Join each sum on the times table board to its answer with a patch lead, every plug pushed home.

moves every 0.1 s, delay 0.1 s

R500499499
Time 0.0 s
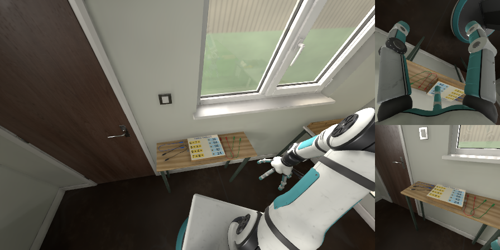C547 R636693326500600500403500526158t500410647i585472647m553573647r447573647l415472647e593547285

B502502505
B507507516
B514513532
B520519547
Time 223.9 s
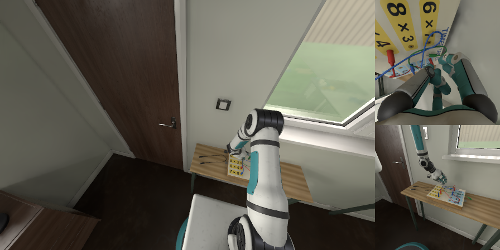C547 R615725376559577526571436529028t500528600i518494645m511515647r489515647l482494645e571581326

Rl495498502
hold
hold
hold
R500489491
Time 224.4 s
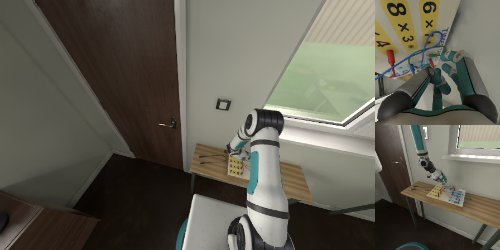C547 R615725376559577526571436529027t500528600i523493647m511515646r489515647l477492647e571581326

R501478483500502501500
R506470477505511504500
R511470474512522507500
R515475476516529508500
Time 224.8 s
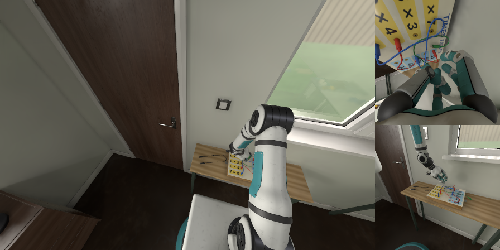C547 R617714368559578523578438511027t500528600i523493647m511515646r489515647l477492647e573569319

R516481480517531509500
R516486483517532509500
R517490484518533508500
R517492485518533507500
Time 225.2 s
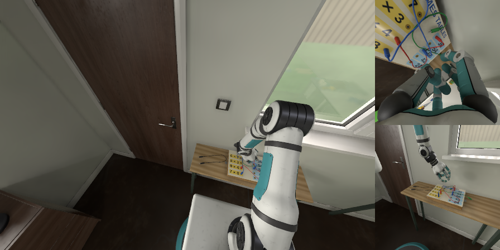C547 R624708360558580516578452459027t500527600i523493647m511515646r489515647l477492647e576563314

R517493486518532507500
R518494487518532507500
R518496488517533506500
R518498489517533506500
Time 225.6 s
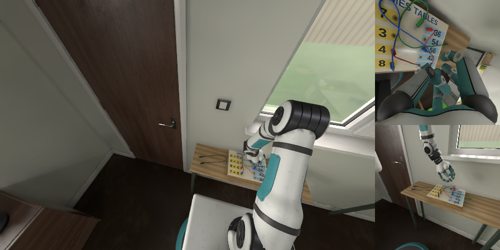C547 R631706355556582510550476417027t500528600i523493647m511515646r489515647l477492647e581561310

R518499490518533506500
R518500491518533505500
R518501491517533505500
R519502491517533504500
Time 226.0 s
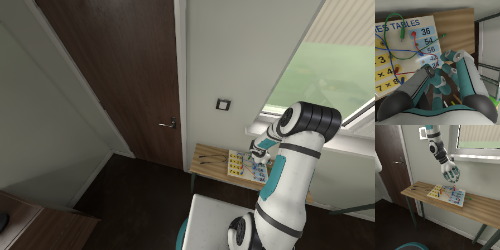C547 R639706351552585505504503400027t500528600i523493647m511515646r489515647l477492647e586561308

R519503492517533504500
R518506493517533504500
R519507493517533504500
R519508494517533503500
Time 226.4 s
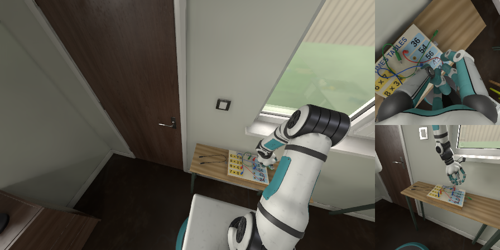C547 R647709348549587502455527415027t500528600i523493647m511515646r489515647l477492647e592563307

R519510495517534503500
R519513497517534503500
R520515499517533503500
R521520500516533503500
